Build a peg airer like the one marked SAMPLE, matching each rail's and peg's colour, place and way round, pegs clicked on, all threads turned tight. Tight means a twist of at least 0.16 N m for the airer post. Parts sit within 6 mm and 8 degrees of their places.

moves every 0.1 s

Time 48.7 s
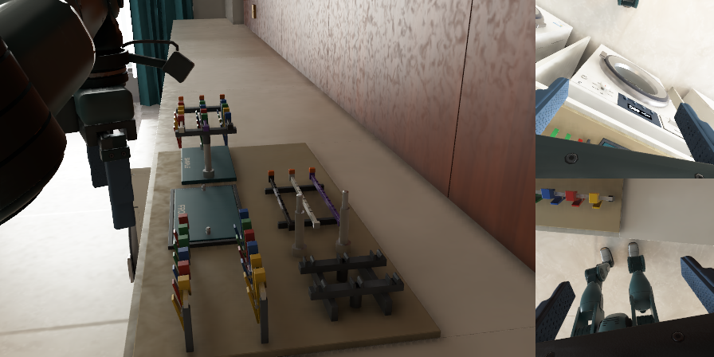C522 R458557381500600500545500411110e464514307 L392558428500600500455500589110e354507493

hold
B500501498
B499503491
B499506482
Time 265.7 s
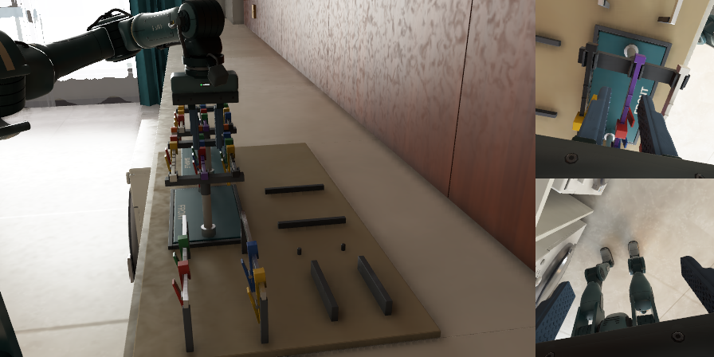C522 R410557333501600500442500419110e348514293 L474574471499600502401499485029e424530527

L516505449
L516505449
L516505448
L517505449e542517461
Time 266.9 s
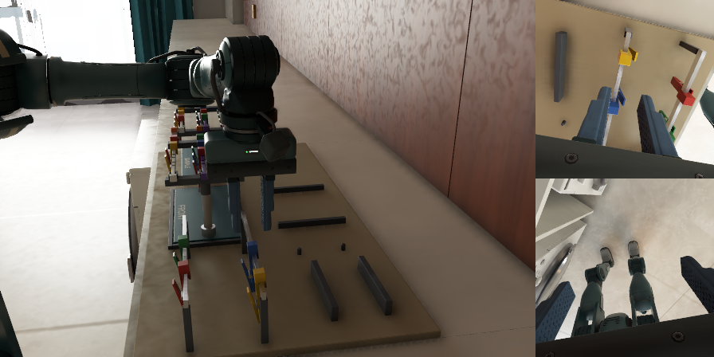C522 R410557333500600500442500419110e348514293 L495582406500600503401500486029e468543474

L508523478
L504522490
L502516497
hold
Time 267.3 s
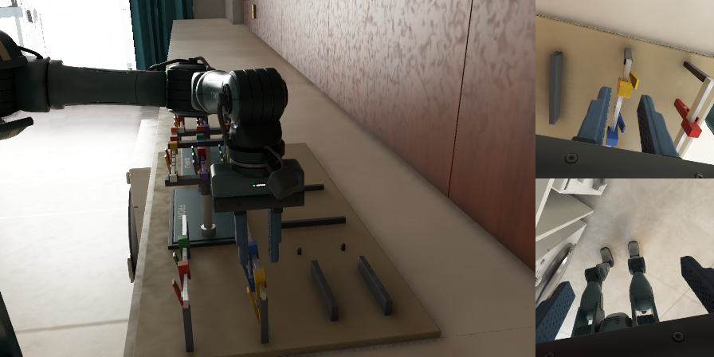C522 R410557333501600500442500419110e348514293 L496590402500600502401500486029e469546469

L500503500
L500500500
hold
hold
L500509500500499500500
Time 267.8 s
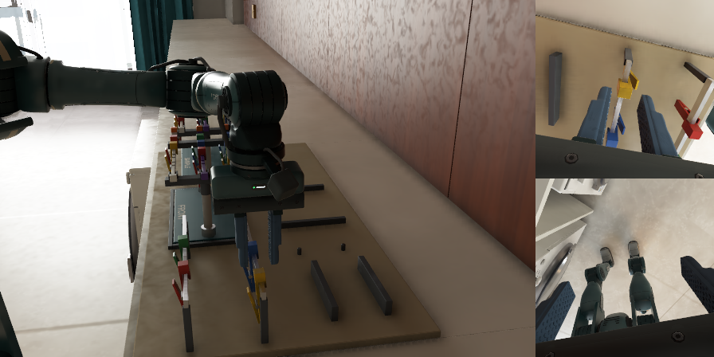C522 R410557333501600500442500419110e348514293 L497590401500600502401501486029e469546469

L501519500
L501521500
L500515500
L500508500
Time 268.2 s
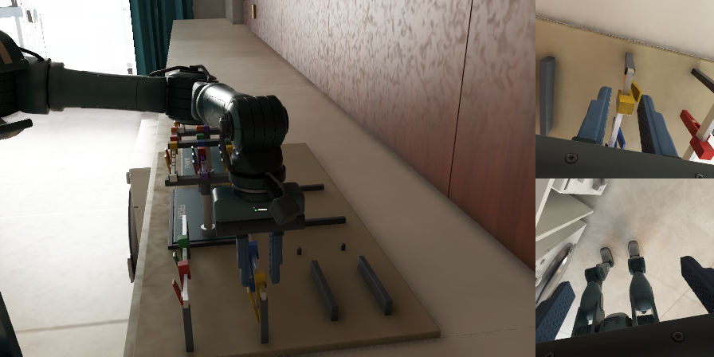C522 R410557333500600500442500419110e348514293 L497598402500600502401500485029e469549470

hold
hold
L500500500500500500471
hold
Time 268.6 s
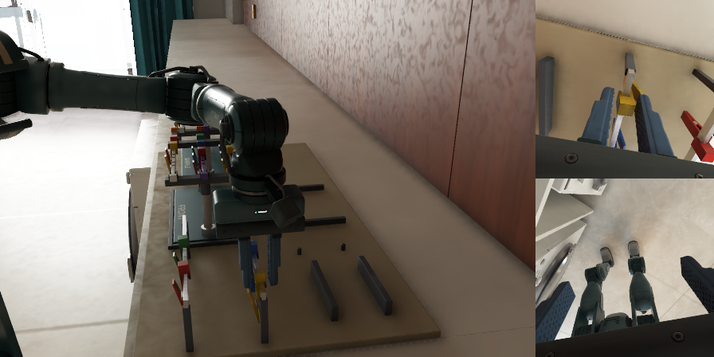C522 R410557333500600500442500419110e348514293 L497598402500600502401500485023e469549470

hold
hold
hold
hold
L500487500
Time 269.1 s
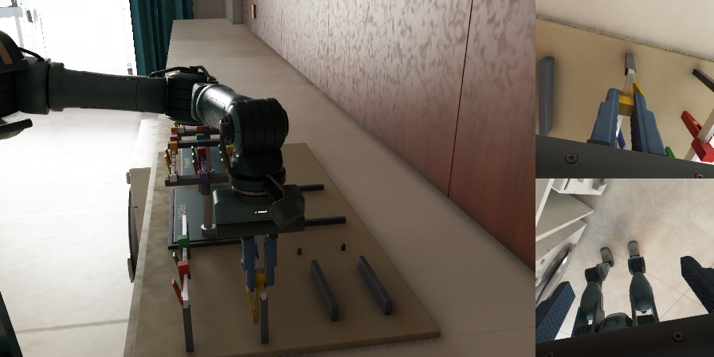C522 R410557333500600500442500419110e348514293 L497598402500600502401500485014e469549470

L499472500
L499458501499500500500
L498451503
L493456513498500500500
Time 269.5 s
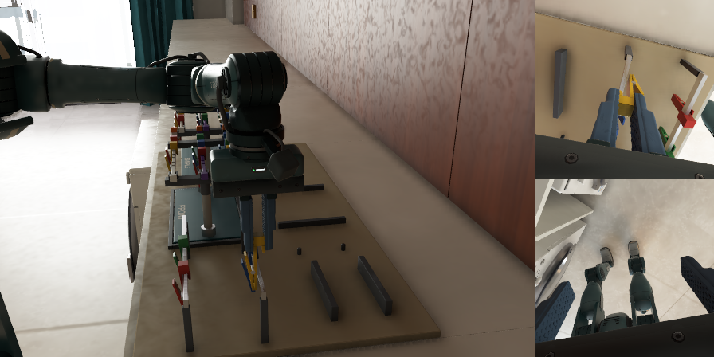C522 R410557333500600500442500419110e348514293 L496582402500600501401500485014e469543470

L487467524497500500500e495483528
L481479537497500500500e489486544
L477486545496500500500e482492552
L475491548496500500500
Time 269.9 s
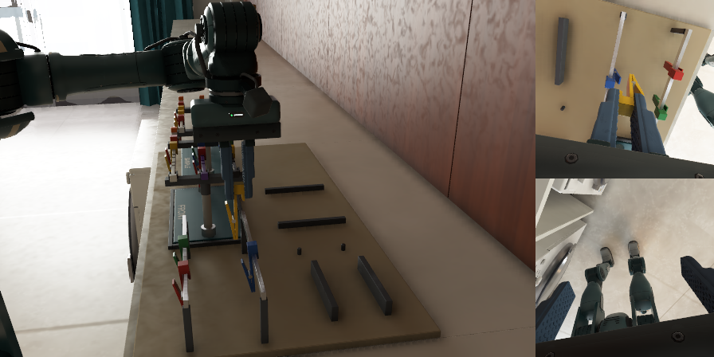C522 R410557333501600500442500419110e348514293 L489571416501600496401501485014e464538487

L475491549496500500500
L475491549496500500500
L475491548496500500500
L475491548497501500500
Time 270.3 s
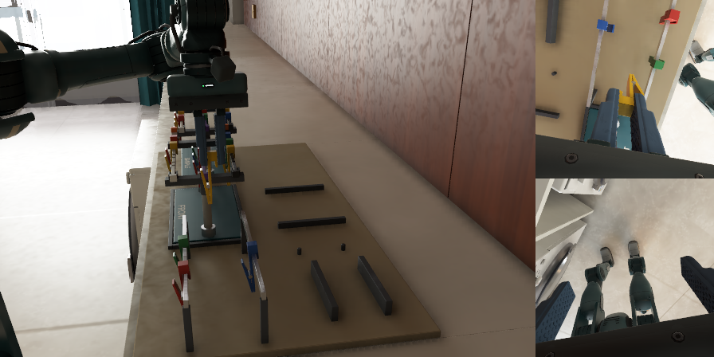C522 R410557333500600500442500419110e347514293 L478567437502599489401501485014e450537509

L475491549498501500500
L475491549498500501500
L475491549
L474492550
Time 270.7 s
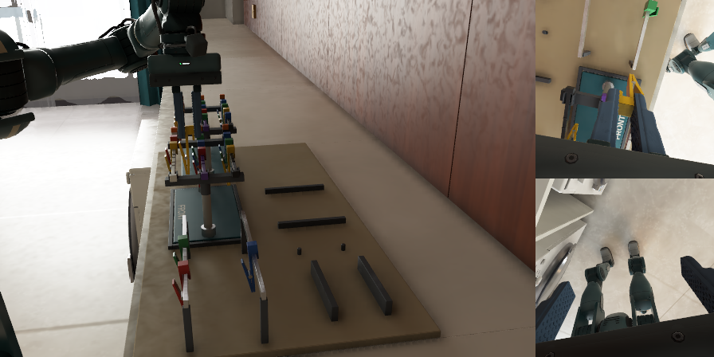C522 R410557333500600500442500419110e347514293 L467563459502599486401500485014e429535525

L475494549500500500500
L476495548e439491518
L477498546e436482512
L482510536505500501500e449476505
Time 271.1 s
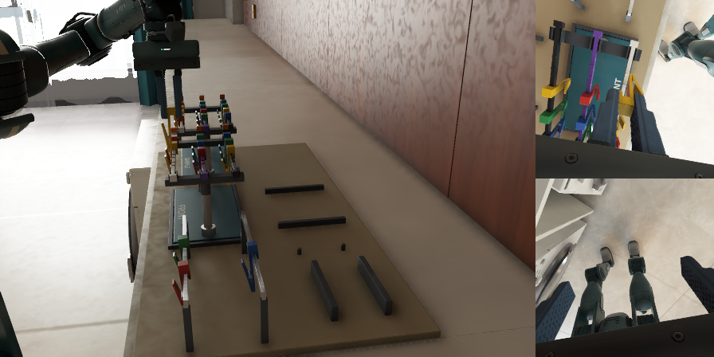C522 R410557333500600500442500419110e348514293 L457561479502599486401499485014e403532534

L488524525510500501500e469480500
L495536514511500502500
L499539507509500502500
L500531503505500501500
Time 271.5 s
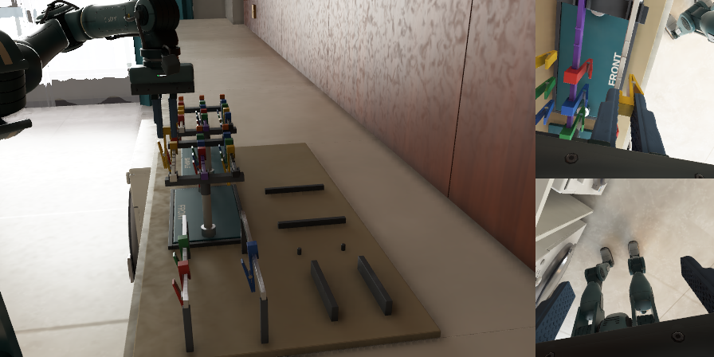C522 R410557333500600500442500419110e347514293 L453574487499600500401499486014e395526533

L500519501
L500509500
hold
hold
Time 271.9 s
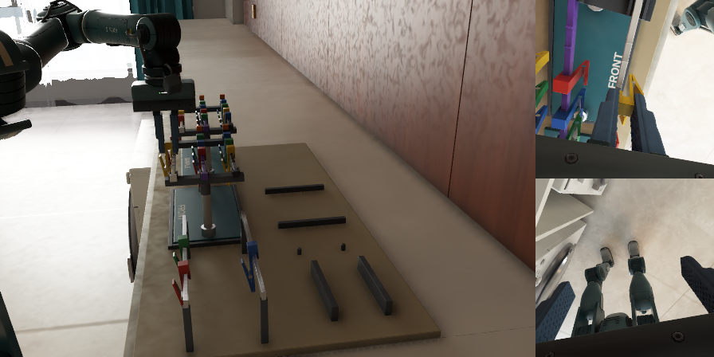C522 R410557333501600500442500419110e348514293 L453579487499600501401499486014e395525533

hold
L504500500501500499500
L507501500502499499500
L505504500
L502508500
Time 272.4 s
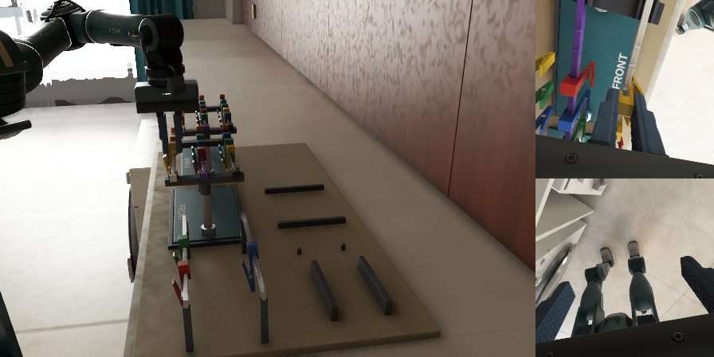C522 R410557333500600500442500419110e348514293 L455580487500600503401500485014e397525533

L500511501500500499500
L500512500
L500511500
L500511500
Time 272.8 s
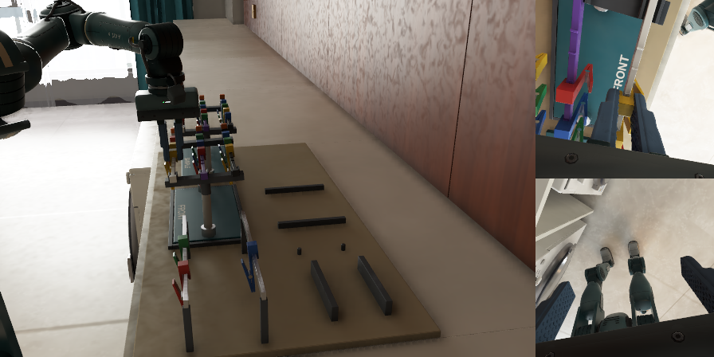C522 R410557333501600500442501419110e348514293 L455583487501600503401502485014e397525533

L500512500
hold
L500507500
L500504500
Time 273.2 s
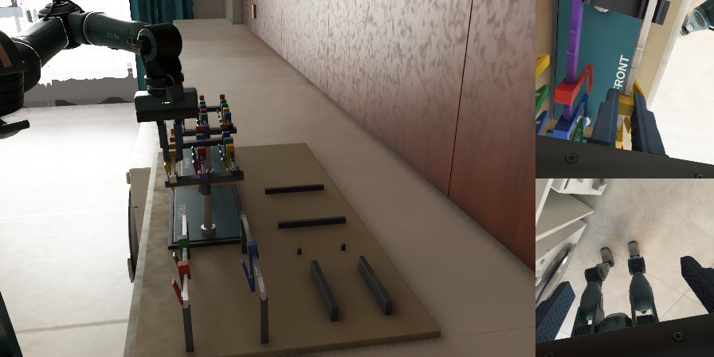C522 R410557333501600500442501419110e347514293 L455583487501600503401502485014e396525533

L500501500
L499499500
L499499500500500501500
hold
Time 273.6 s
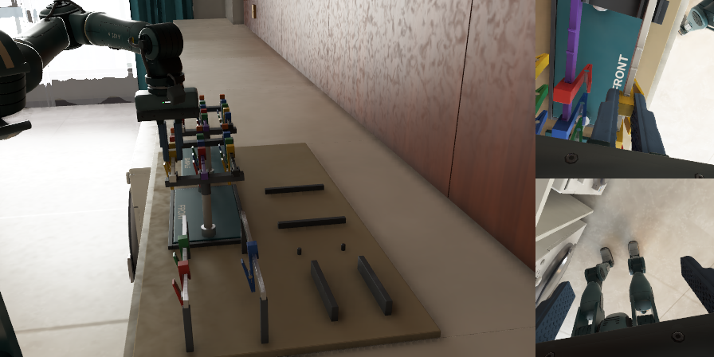C522 R410557333500600500442500419110e348514293 L455583487500600503401501485014e396524533

hold
L500499500500500500515
hold
hold
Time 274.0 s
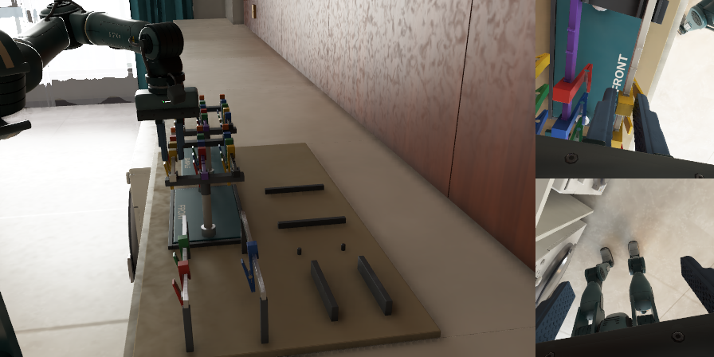C522 R410557333501600500442500419110e348514293 L455583487500600503401500485023e396524533

hold
hold
hold
L501490498e502504501
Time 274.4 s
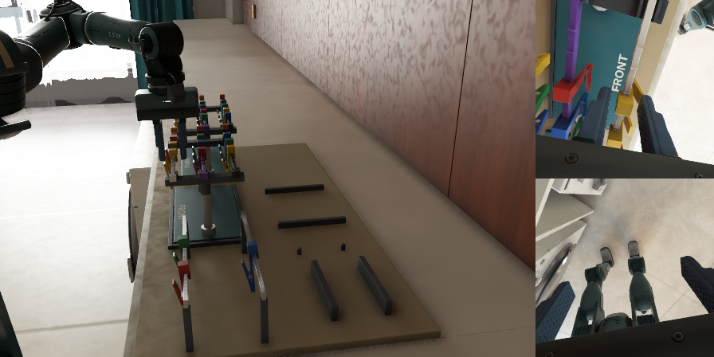C522 R410557333500600500442500419110e348514293 L455583487500600503401500485029e396524533

L502480495
L507478487
L514482477
L521492466
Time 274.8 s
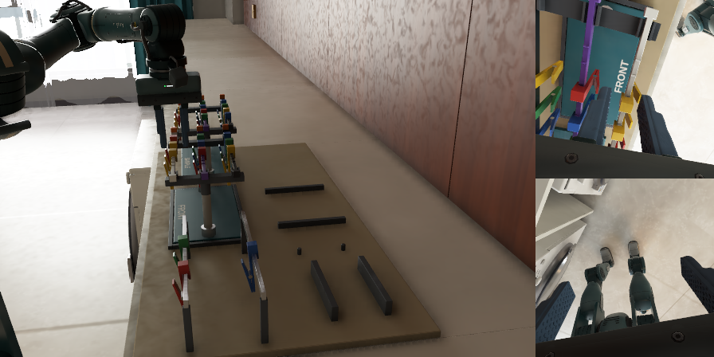C522 R410557333501600500442500419110e348514293 L458575482500600503401501485029e404526533

L525500458
L526504455500501500500
L526505456
L526505456
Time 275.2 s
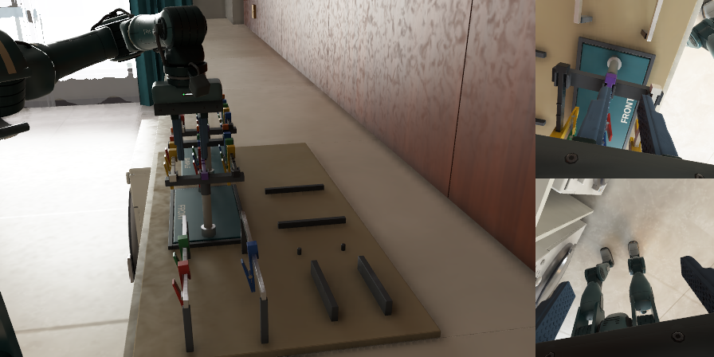C522 R410557333501600500442500419110e348514293 L469576463500600503401501486029e430531525

L526505456
L526505456
L525505456499500500500e541520460
L525505455e536516458
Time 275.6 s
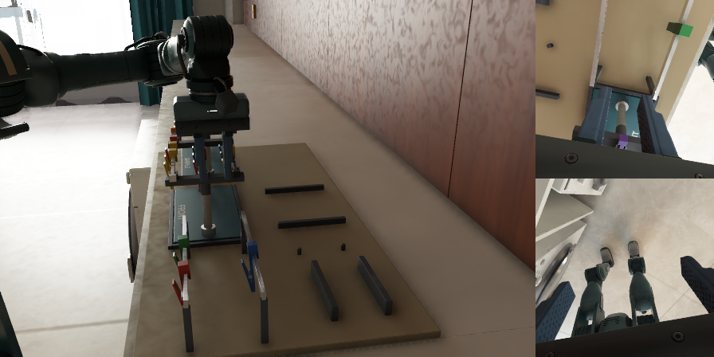C522 R410557333501600500442500419110e348514293 L480578444500600503401500485029e450542509

L526505456e532512456
L526506457
L523509461
L517517471
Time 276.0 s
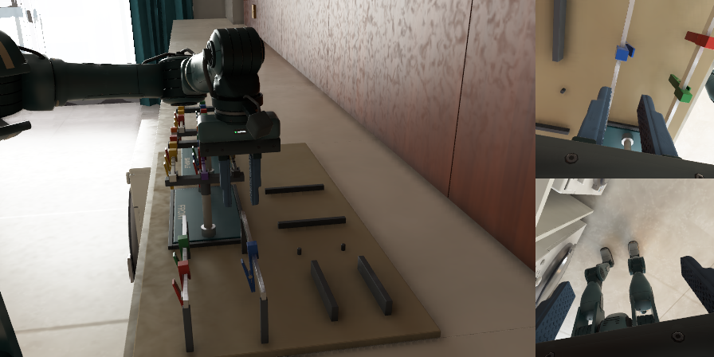C522 R410557333500600500442500419110e348514293 L490580427500600502401500485029e462547490

L511523482
L505521493
L502514498
L501507500
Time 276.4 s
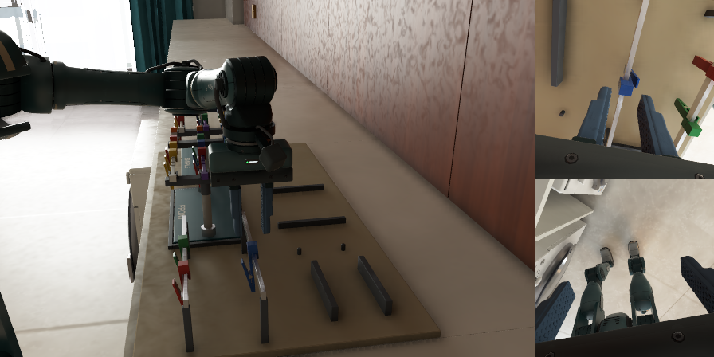C522 R410557333501600500442500419110e348514293 L494589420500600502401501486029e464550486

hold
hold
hold
L499510500
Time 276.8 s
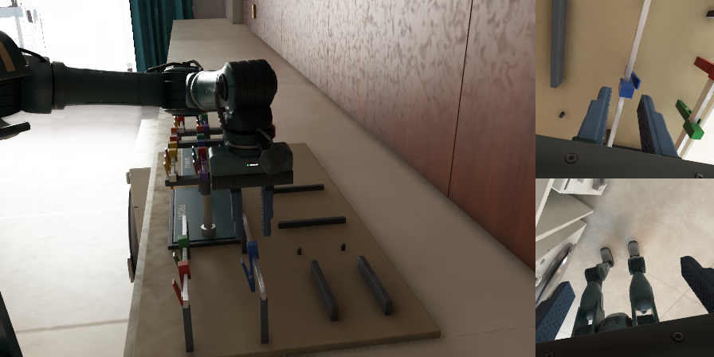C522 R410557333501600500442500419110e348514293 L494590421501600502401501486029e464550486

L499519499
L499520500
L500515500
L500509500
